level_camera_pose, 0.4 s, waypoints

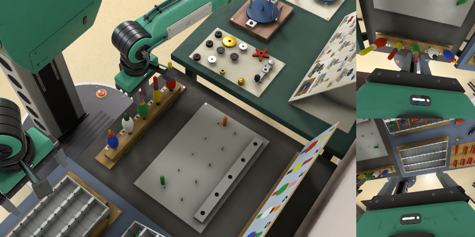R -273 734 311, 0 100 0, -61 0 -79, 110. L -111 904 630, 0 100 0, -61 0 -79, 23. Base. Camera 1797, -1 85 53, 100 2 0
R432683328500600500439500421110 L472726408500600500439500421023 B500500500

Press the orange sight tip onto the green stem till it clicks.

L472723407500600500439500421023
